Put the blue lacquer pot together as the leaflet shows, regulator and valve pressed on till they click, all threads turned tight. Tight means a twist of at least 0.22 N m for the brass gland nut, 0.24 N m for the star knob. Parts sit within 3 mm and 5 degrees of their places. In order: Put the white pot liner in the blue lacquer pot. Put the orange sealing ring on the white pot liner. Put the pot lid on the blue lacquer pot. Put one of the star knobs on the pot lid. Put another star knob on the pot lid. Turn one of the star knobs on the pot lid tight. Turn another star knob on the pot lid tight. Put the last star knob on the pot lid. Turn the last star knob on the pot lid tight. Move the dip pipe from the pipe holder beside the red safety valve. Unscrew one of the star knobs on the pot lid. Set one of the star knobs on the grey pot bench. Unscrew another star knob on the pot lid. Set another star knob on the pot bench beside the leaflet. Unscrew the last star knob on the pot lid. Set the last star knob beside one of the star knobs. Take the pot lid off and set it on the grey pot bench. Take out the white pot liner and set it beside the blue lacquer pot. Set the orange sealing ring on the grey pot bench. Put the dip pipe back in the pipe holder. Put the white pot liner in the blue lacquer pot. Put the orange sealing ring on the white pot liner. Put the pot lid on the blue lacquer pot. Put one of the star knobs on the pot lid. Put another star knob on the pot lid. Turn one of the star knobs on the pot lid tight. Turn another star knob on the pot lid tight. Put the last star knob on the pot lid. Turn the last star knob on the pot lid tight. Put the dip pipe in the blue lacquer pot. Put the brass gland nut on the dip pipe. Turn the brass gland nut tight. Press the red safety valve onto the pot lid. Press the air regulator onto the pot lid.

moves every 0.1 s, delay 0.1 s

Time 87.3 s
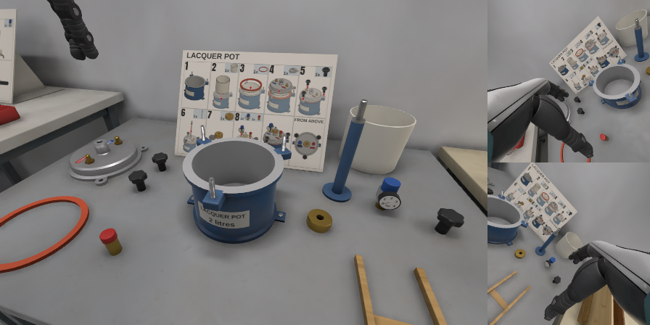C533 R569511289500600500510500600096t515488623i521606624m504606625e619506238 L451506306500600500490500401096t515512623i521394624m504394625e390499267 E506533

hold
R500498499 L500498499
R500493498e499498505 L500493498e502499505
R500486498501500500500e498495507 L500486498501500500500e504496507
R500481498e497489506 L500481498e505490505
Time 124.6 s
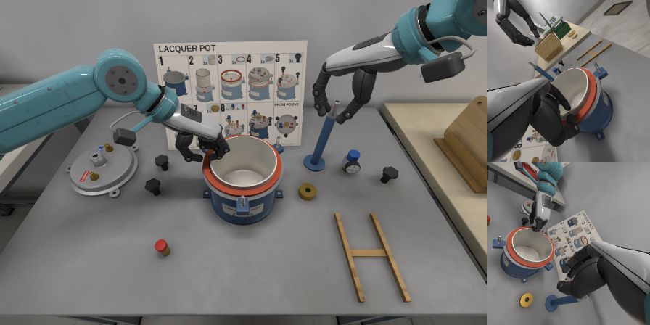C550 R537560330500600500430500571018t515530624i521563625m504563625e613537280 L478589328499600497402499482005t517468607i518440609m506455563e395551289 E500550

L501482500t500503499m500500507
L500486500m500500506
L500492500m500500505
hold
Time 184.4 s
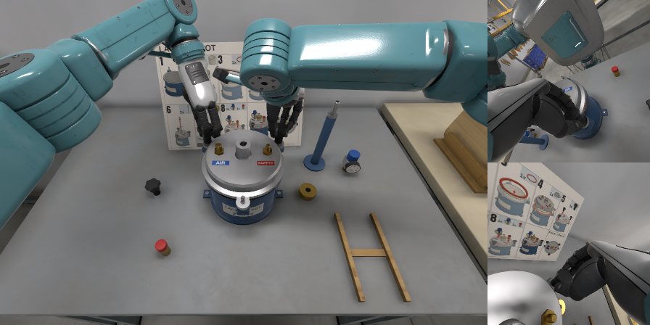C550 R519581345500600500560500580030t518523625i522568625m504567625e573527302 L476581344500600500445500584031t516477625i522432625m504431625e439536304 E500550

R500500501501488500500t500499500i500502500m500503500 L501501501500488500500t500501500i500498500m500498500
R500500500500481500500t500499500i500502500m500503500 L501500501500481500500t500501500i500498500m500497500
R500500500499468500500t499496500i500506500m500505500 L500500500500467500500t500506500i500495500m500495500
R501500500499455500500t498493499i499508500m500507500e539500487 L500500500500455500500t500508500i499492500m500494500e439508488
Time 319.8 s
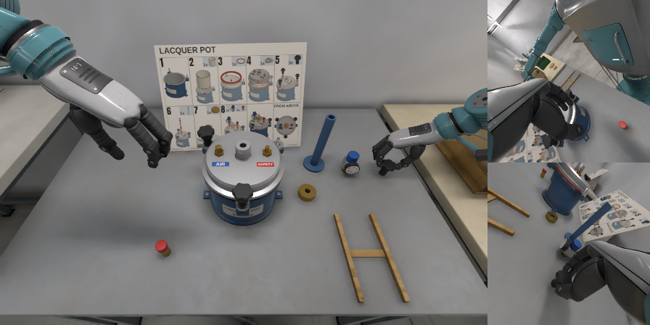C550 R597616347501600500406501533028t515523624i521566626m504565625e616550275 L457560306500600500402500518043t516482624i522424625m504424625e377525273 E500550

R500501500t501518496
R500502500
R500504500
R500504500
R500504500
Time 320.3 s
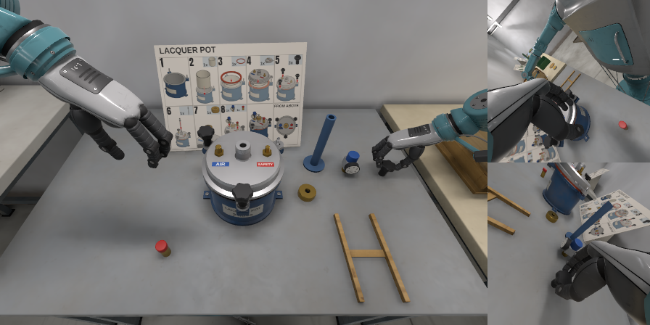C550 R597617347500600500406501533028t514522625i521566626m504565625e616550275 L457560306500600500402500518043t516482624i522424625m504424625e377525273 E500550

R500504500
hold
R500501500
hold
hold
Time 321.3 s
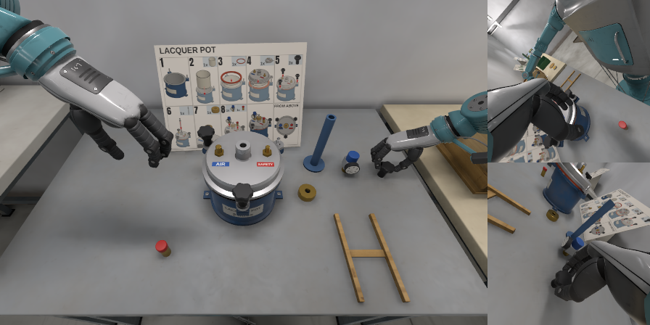C550 R597618347501600500406501533032t514520625i521568626m504566625e615551275 L458560306500600500402500518045t515483624i521423625m504422625e377525273 E500550

R500482500t500498500i500503500m500504500 L508501517
R499474500500502501500t500494499i500509499m500508500 L514502528
R497469500500503501500t500497500i500507499 L518502538
R493461499500506500500t501500500 L521502544
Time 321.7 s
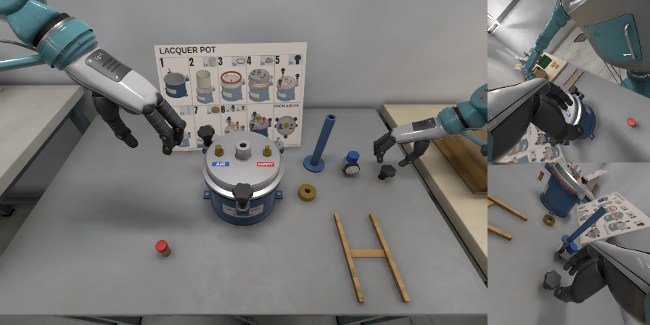C550 R597608347500600500406500535043t514516624i521575625m504573625e618547273 L463561317500600500402500518046t515483624i521423625m504422625e385525281 E500550

R488455498500510500500i500501500e513478486 L523503546e536497530
R485451498500513500500e512476485 L523506547e538499528
R484449498500513500500i500499500 L522508546e540501526
R484448498500513501500 L519518538
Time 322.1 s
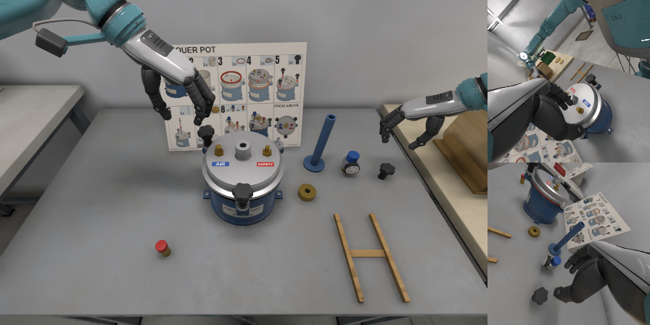C550 R591588346501600500413501550043t515518625i521576625m504575625e623538267 L472563336500600500402500518046t515483624i521423625m504422625e401525293 E500550

R484448498500514501500 L514527528
R485450497500513501500 L508534517
R486454497500512500500 L503536509
R489464498500510500500 L501531503
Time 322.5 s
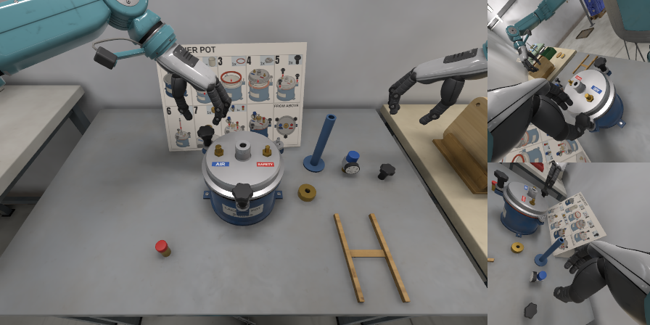C550 R584565345501600501426500567042t515518625i521575625m504575625e624531264 L476578345500600500402500518046t515483624i521423625m504422625e408532298 E500550

R492476499500507500500 L500523501e499508500
R496488500 L500513500
R498495500
hold
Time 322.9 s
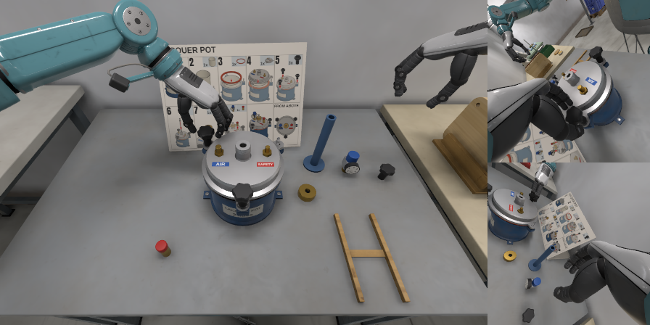C550 R582560345500600500429500570042t515518625i521575625m504575625e624529264 L477583345500600500402500518046t515483624i521423625m504422625e408535298 E500550

hold
L500499500500499500500t500497500i500502500m500502500
L500500500500498500500t500495500i500504500m500504500
L500500500500497500500i500504500
Lt500496500i500504500m500504500
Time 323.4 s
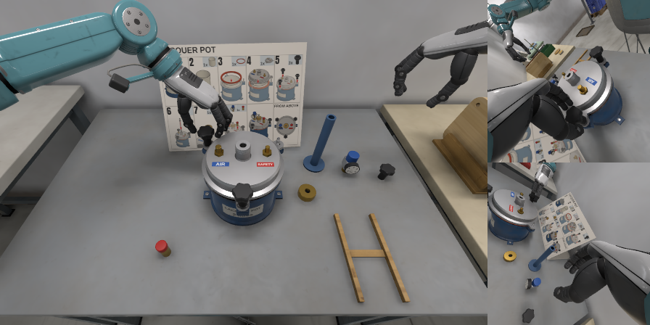C550 R582560345500600500429500570042t515518625i521575625m504575625e624529264 L476583345500600500401500516040t516480624i521425625m504425625e408535297 E500550

L500500500500497500500t500496500i500504500m500504500
L500500500500495500500t500496500i500504500m500504500
L500500500500494500500t499496500i500504500m500504500
L500500500500494500500t500501500i500499501m500504501
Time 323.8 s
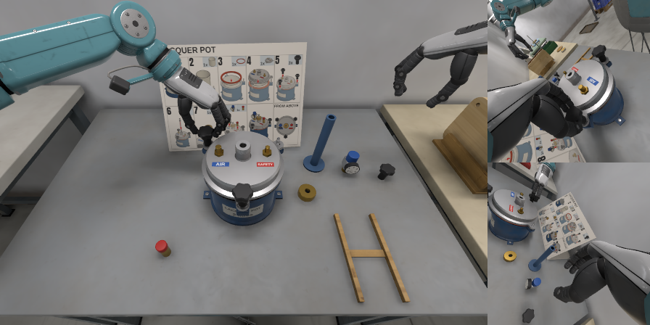C550 R582560345500600500429500570042t515518625i521575625m504575625e624529264 L476582345500600501401500510032t515477625i521430625m504430625e406534297 E500550

L500500500500492500500i500499500m500504501
L501500500500491500500t500498500i500501500m500499500
L500500500500489500500t501483496i500511497m500503498
L500500500500488500500t502474493i500516496m500506497
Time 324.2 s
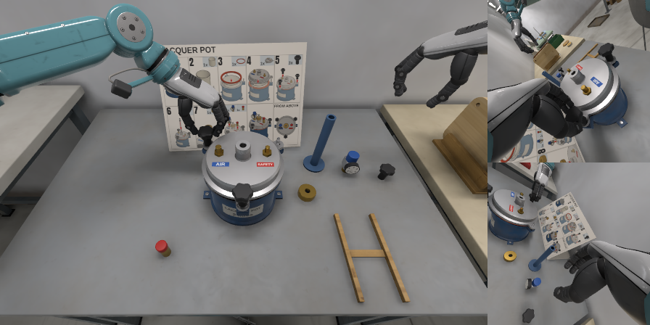C550 R582560345500600500429500570042t515518625i521575625m504575625e624529264 L477583345500600500400500496030t514476625i521431625m504432625e403533295 E500550

L500499500500487499500t502480495i500512497m500505498
L501499500500484499500t504477493i499515496m500506498e491492495
L501499500500480500500t506473491i498517495m500508497
L501499500500477500500t508469489i498519494m501509497
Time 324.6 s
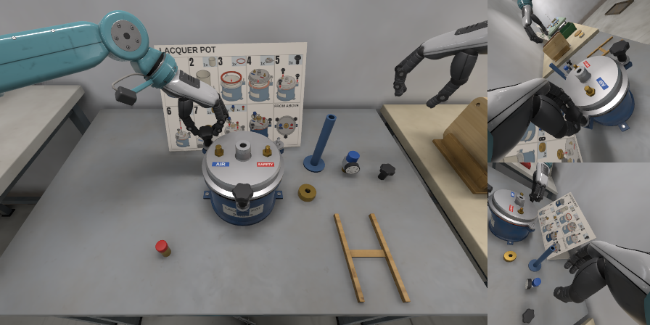C550 R582560345500600500429500570042t515518625i521575625m504575625e624529264 L477582345500600500404500473027t510475624i522433625m504432625e400530293 E500550

L500499501500470500500t510465487i498520493m501511496e494478493
L500499502500463500500t514461483i498523491m500513495
L500499502500460500500t517460483m500514495
L499499502500459500500t521461483e504493501
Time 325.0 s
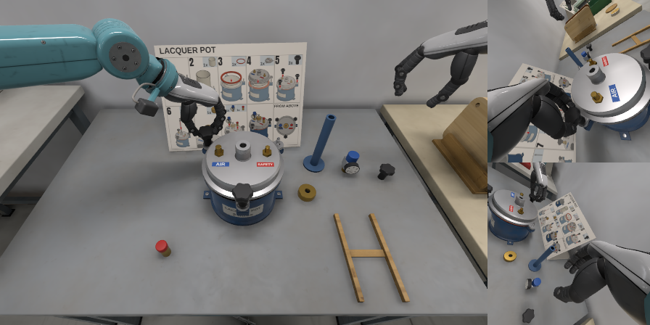C550 R582560345500600500429500570042t515518625i521575625m504575625e624529265 L477583345500600500422500437025t503473623i523435625m504432625e398521291 E500550

L499498503501461500500e505508505
L499498502501473499500t522461482
hold
L501499501500497500500i498524490m500512495
